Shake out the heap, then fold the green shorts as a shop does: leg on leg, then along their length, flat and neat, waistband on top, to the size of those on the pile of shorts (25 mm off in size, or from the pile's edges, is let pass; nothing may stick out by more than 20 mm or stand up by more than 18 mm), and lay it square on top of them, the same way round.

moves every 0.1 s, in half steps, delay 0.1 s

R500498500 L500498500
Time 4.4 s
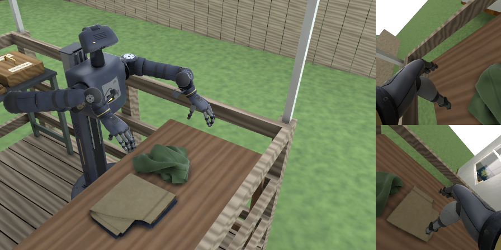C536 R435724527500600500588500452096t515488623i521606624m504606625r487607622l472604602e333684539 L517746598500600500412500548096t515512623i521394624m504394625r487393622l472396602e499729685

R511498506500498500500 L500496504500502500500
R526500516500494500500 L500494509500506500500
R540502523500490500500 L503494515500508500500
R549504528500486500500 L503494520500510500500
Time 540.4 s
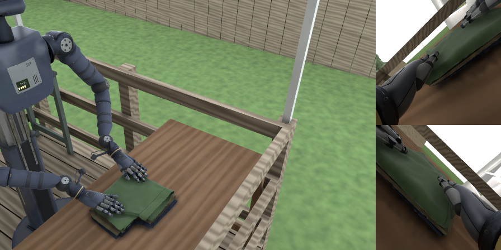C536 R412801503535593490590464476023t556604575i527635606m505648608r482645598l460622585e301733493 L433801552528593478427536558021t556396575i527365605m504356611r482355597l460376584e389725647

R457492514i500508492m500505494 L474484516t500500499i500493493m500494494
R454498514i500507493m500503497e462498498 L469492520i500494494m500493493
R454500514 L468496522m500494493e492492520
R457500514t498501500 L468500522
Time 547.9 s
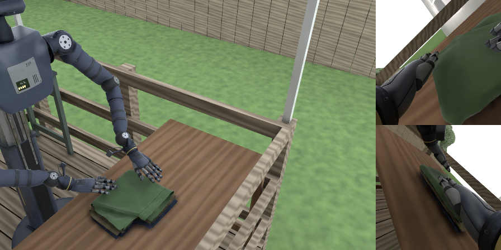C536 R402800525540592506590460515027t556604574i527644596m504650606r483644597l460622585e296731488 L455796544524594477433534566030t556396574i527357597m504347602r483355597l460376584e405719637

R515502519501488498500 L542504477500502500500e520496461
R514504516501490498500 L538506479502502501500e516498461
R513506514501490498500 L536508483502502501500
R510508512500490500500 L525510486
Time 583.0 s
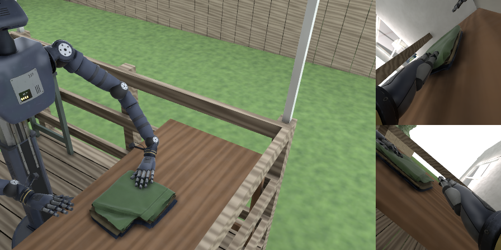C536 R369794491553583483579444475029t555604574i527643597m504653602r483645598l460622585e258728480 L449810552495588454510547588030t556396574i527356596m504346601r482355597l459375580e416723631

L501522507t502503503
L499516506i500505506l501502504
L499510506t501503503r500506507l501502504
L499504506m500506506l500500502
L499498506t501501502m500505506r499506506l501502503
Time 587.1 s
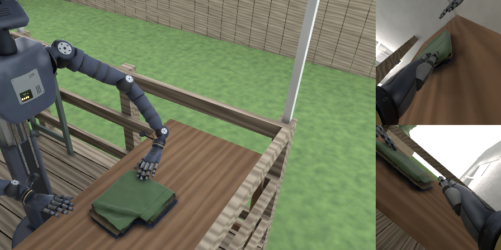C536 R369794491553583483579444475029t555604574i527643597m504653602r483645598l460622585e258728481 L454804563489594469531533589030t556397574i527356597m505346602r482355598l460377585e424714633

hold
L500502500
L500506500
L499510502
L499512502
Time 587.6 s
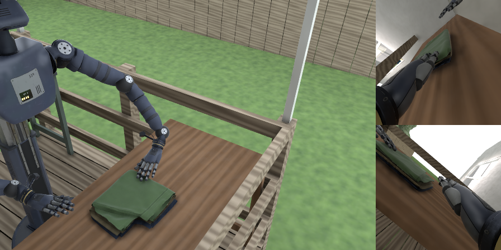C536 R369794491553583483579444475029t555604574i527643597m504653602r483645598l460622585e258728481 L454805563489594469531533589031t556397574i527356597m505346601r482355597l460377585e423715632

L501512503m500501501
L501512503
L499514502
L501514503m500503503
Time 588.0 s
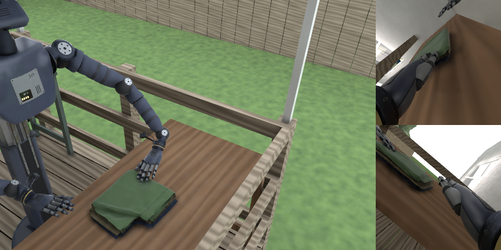C536 R369794491553583483579444475029t555604574i527643597m504653602r483645598l460622585e258728481 L454807563489594468531534589032t556397574i527355595m504345599r482354596l460377585e422717629

L500512504i500502503m500504504r500502502
L498512504i500503504m500505506r500502503
L500512504i500504505r500503504
L500514504i500505505m500506508
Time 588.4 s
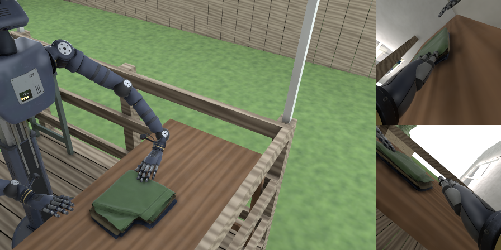C536 R369794491553583483579444475029t555604574i527643597m504653602r483645598l460622585e258728481 L454808564489594466531535588033t556397574i527354594m504343598r482353595l460377585e422718628

L501516503m500507509r500504505
L500516504i500506506m500508509
R503498499 L500516504i500506507m500509510r500505506
L500516504i500507508m500510510r500506506
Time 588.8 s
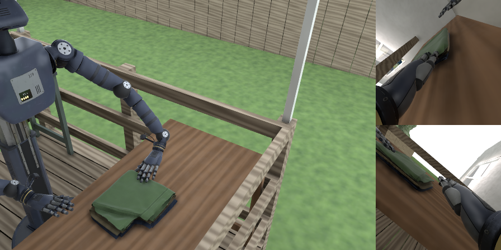C536 R369794491553583483579444475029t555604574i527643597m504653602r483645598l460622585e258728481 L454809563489593465531537588033t556397574i527354593m504343598r482353595l460377585e421719626

L502518505m500510511r500506506
Li500508509m500510511r500506506
L501518507m500511512
Li499508509r500506507
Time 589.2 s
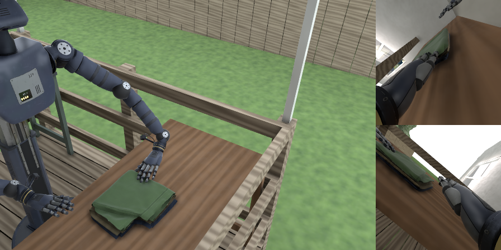C536 R369794491553583483579444475029t555604574i527643597m504653602r483645598l460622585e258728481 L454809563488593464531538587032t556397574i527355595m504345599r482354596l460377585e421720625

L501520507i499508509m500512512
Li499509509m500512512
Li500509510m500512513r500506507
Lm500512513
L502520510r500506506
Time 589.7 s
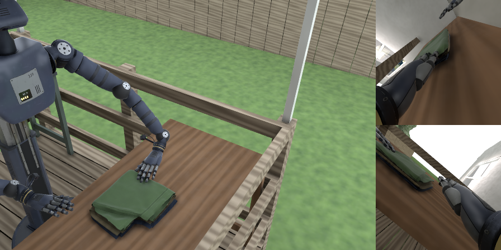C536 R369794491553583483579444475029t555604574i527643597m504653602r483645598l460622585e258728481 L454809563488592463531538587031t556397574i527356596m504345600r482355597l460377585e421720625

Lm500513513
Li500509509
hold
L503520508m500513512
Lm500513512
hold
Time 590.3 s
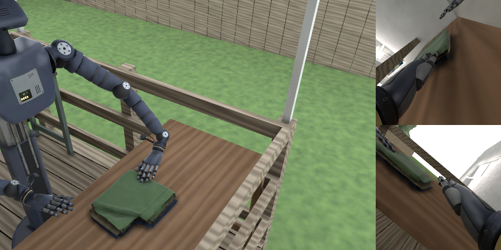C536 R369794491553583483579444475029t555604574i527643597m504653602r483645598l460622585e258728481 L454808563488592463531539587030t556397574i527357597m504346602r482356598l460377585e421720625

hold
L502520510
Lm500513512r500504504
Li499508508
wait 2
L502512510r500503504
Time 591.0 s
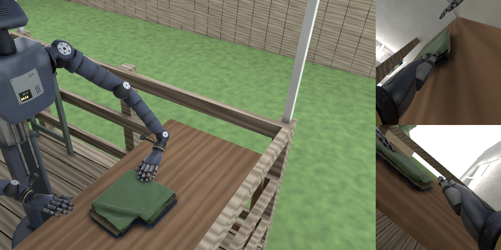C536 R369794491553583483579444475029t555604574i527643597m504653602r483645598l460622585e258728480 L454808563488592463531538587030t556397574i527357597m504347602r482356598l460377585e421719626

L502504510
L502496510m500512512r501503503
L503488511r501502502
L503480508i500505505m500509509
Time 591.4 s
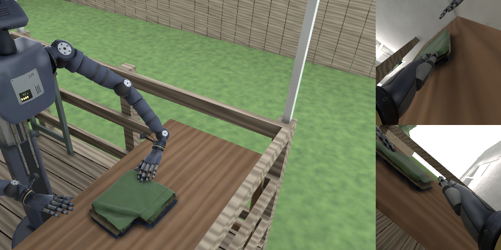C536 R369794491553583483579444475029t555604574i527643597m504653602r483645598l460622585e258728480 L454806563489593466531536588026t556397574i526360601m504350606r482358601l460377585e423716631

L501476507i501502502m500506506r500499499
L501472507i501499499m501503503r500497497
L503468506i501495495m501500500
L503468508i500494494m500497497
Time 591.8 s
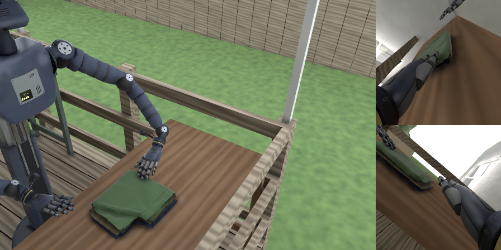C536 R369794491553583483579444475029t555604574i527643597m504653602r483645598l460622585e258728480 L455801565489594468531533589022t556397574i527363603m505356612r483356599l460377585e424711637

L502468513i500495495m500492492r500499499
L505470516i500497497
L503472520500498500500m500494493
L500476525497492501500
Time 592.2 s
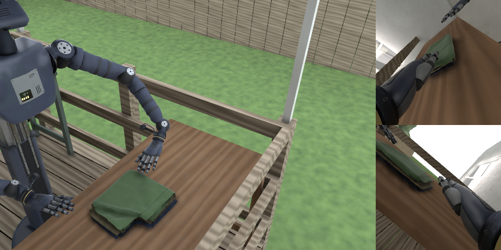C536 R369794491553583483579444475029t555604574i527643597m504653602r483645598l460622585e258728480 L456795568490594469531533589029t556397574i527357597m505349605r483355598l460377585e425706643

L499478533495486502500
L495480540495482502500
L493480544493482501500
L490482549493482501500
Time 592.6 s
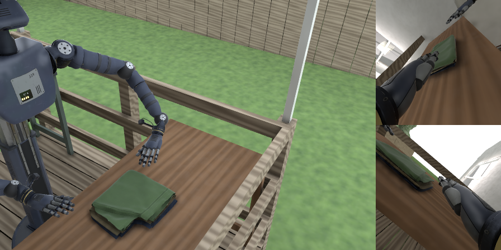C536 R369794491553583483579444475029t555604574i527643597m504653602r483645598l460622585e258728480 L455790575493593465521536591030t556397574i527356597m505347602r483355598l460377585e421703655

L488484550495482502500
L486488549495482502500
L483490545493482501500
L483492541493480501500
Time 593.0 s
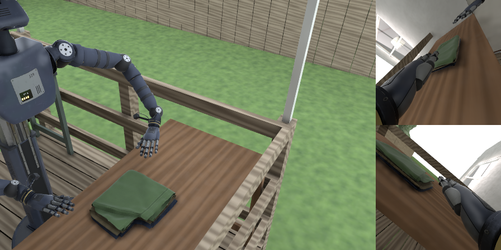C536 R369794491553583483579444475029t555604574i527643597m504653602r483645598l460622585e258728480 L452787586497592460507540591030t556397574i527356597m505347602r483355598l460377585e415699666

L483494536495480502500
L482496531496482500500
L482496527496482500500
L483496525496484500500
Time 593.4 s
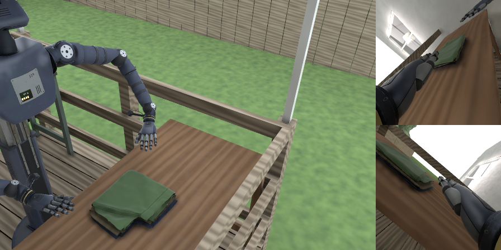C536 R369794491553583483579444475029t555604574i527643597m504653602r483645598l460622585e258728480 L449786593503590456494544590030t556397574i527356597m505347602r483355598l460377585e409696674

L483496525496484500500
L484496523496486498500
L485498519496486498500
L487498516496488500500
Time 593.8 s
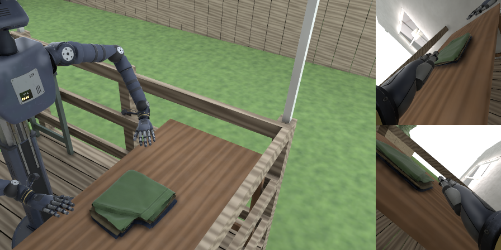C536 R369794491553583483579444475029t555604574i527643597m504653602r483645598l460622585e258728480 L446785599509588454484547587030t556397574i527356597m505347602r483355598l460377585e405693678

L486498513497490501500
L489498512498490499500
L490500511498492499500
L495498506500496500500
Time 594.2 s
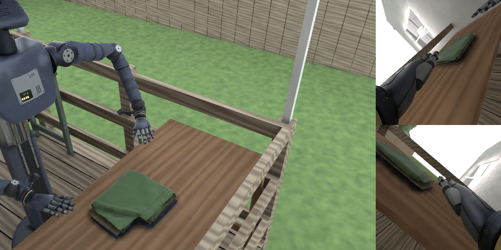C536 R369794491553583483579444475029t555604574i527643597m504653602r483645598l460622585e258728480 L443786602513587453477549584030t556397574i527356597m505347602r483355598l460377585e403692680

hold
hold
hold
hold
R507496499
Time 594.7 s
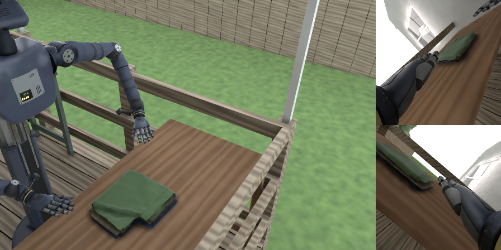C536 R369794491553583483579444475029t555604574i527643597m504653602r483645598l460622585e258728480 L443786602513588453476548584030t556397574i527356597m505347602r483355598l460377585e402692681

R519494499501500503500
R527492496502502505500
R529490497503502508500
R533490497503500508500
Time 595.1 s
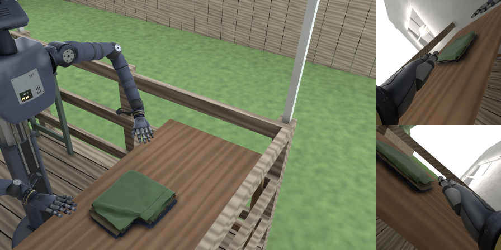C536 R373793490550585483581447473029t555604574i527643597m504653602r483645598l460622585e262730480 L443786602513588453476548584030t556397574i527356597m505347602r483355598l460377585e402692681

R538492497503500508500 L498498499
R542494497503500508500
R545494496504500509500
R547494497503502511500
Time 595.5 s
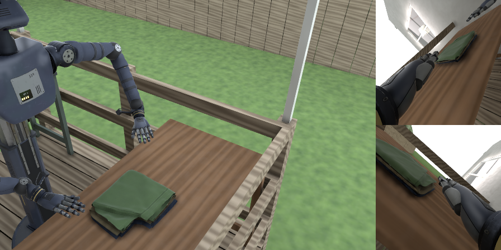C536 R382792490545588485584453473029t555604574i527643597m504653602r483645598l460622585e270732478 L443786602513588453476548584030t556397574i527356597m505347602r483355598l460377585e402692681

R549494496503502511500
R549496496503500511500e558506480
R551496497503500511500
R556498497505502512500
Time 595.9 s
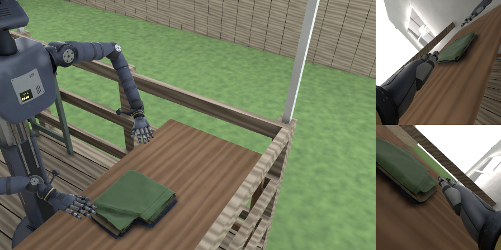C536 R392792489537592487587461471029t555604574i527643597m504653602r483645598l460622585e282734474 L443786602513588453476548584030t556397574i527356597m505347602r483355598l460377585e402692681

R559500499505502512500
R558504501503502511500
R556506500504502509500
R547508500504502509500
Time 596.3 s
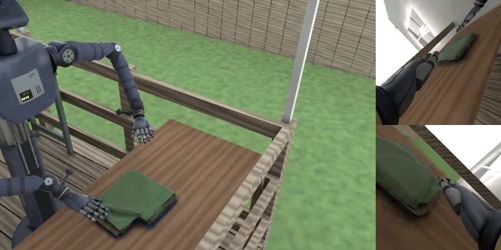C536 R405793489529595490590469468029t555604574i527643597m504653602r483645598l460622585e296736474 L443786602513588453476548584030t556397574i527356597m505347602r483355598l460377585e402692681

R536510501503500508500 L500498500
R523514499502500505500
R514520498501500503500
R509524500e517504507
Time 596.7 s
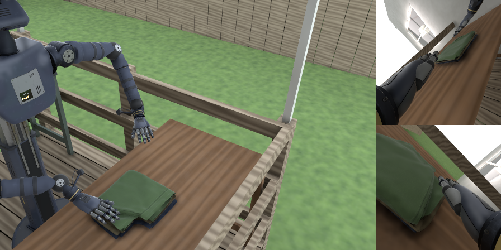C536 R412797489524597491591475467029t555604574i527643597m504653602r483645598l460622585e304737476 L443786602513588453476548584030t556397574i527356597m505347602r483355598l460377585e402692681

R505528498
R504526497500500500500
R502522501
R500512500
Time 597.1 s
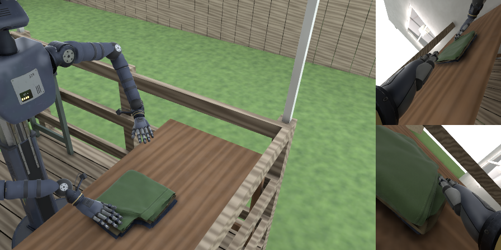C536 R413803489523597492591475467029t555604574i527643597m504653602r483645598l460622585e306738478 L443786602513588453476548584030t556397574i527356597m505347602r483355598l460377585e402692681

R498502499
hold
hold
hold
R497502501
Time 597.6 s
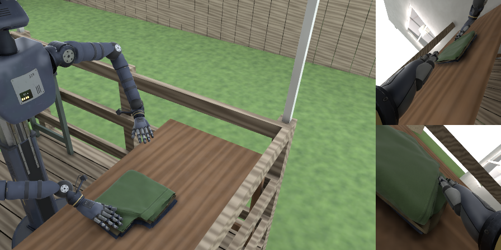C536 R413804489523597491591475467029t555604574i527643597m504653602r483645598l460622585e306738478 L443786602513588453476548584030t556397574i527356597m505347602r483355598l460377585e402692681

R497506501
R500508500
R500506500
R500506500
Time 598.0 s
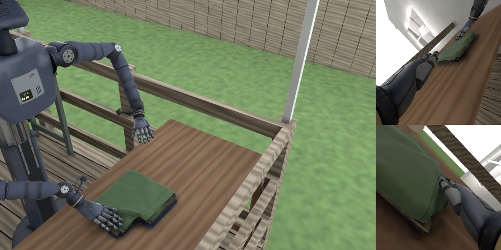C536 R413806489524597491591475467030t555604574i527644597m504654601r483645598l460622585e305739479 L443786602513588453476548584030t556397574i527356597m505347602r483355598l460377585e402692681

R500506500
R500506500
R501508498m501498503
R501508498
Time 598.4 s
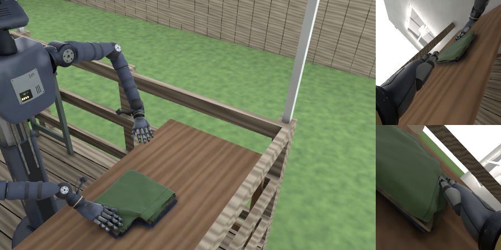C536 R413806489525596491591474467031t555604574i527645596m504655599r483645598l460622585e305739480 L442786602513587453476548584030t556397574i527356597m505347602r483355598l460377585e402692681

R501508498
R501510498i500498502m501496505
R501510498
R499510497i500497503m501495506
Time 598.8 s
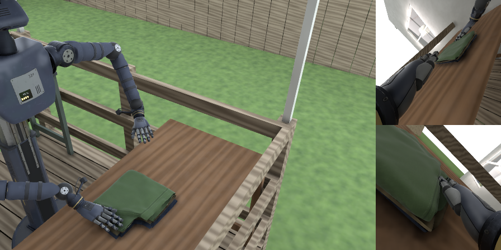C536 R413807489526596491590473467032t555604574i527645595m504656599r483645597l460622585e305740480 L442785602513587453476548584030t556397574i527356597m505347602r483355598l460377585e402692681

R499512497r499500500
R498512499i501496504m501494507
R498512499
R498514499i500496505m501493508
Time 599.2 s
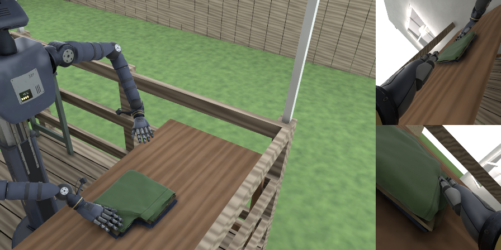C536 R413807489527596490590472467031t555604574i527645595m504656599r482645597l460622585e305740481 L442786602513587453476549584030t556397574i527356597m505347602r483355598l460377585e402692681

Ri500495505m501492508r500499501
Ri500495506m501492509
Rm501491509
R496514500i500495506
R496516500i500495506m501491510
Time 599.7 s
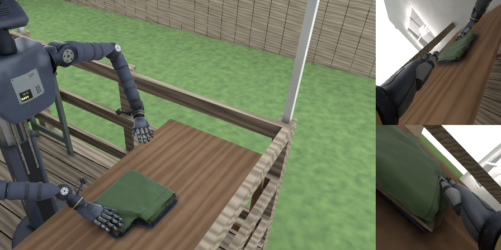C536 R413807489527596490590471467031t555604574i527644595m504655600r482645597l460622585e305740481 L442786602513587453476549584030t556397574i527356597m505347602r483355598l460377585e402692681

Ri500495506m501491510
Ri500494507m501490511
hold
Rm501489511
R496518500i500493507m501489512
hold
Rm502489512
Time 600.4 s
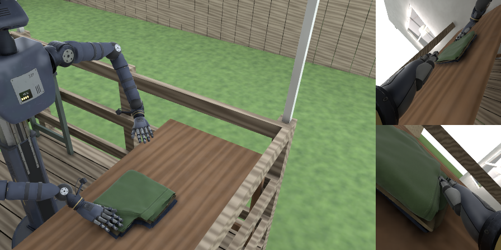C536 R413807489528595490590470468031t555604574i527644596m504655600r482645597l460622585e305740481 L442785602513587453476549584030t556397574i527356597m505347602r483355598l460377585e402692681

Ri501493507m502488512
Ri501493508
hold
Rm501488512
Rm501487512
R496516500i500493507
R496512500
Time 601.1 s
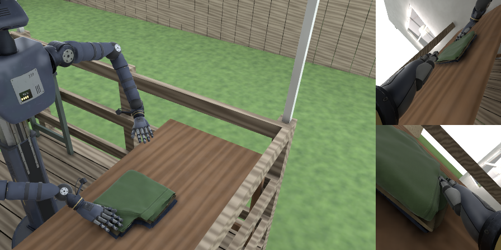C536 R413807489528595490590470467030t555604574i527643597m505654601r482645598l460622585e305740481 L442785602513587453476549584030t556397574i527356597m505347602r483355598l460377585e402692681

R495506502
R495500502m501488512
R493494501m501489511
R493490501i500496504
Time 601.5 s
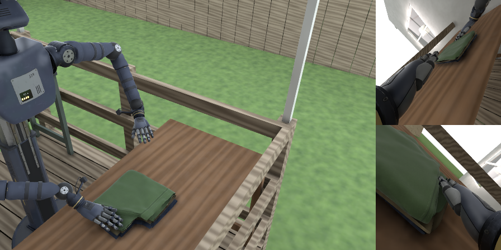C536 R413805489526596491590472467026t555604574i527640601m505650605r482645598l460622585e305739480 L443786602513588453476548584030t556397574i527356597m505347602r483355598l460377585e402692681

R495486502i499498502m500492508
R497480501i499500500m500494505
R499476502i500504497m500497502
R498474499i500505495m500501499
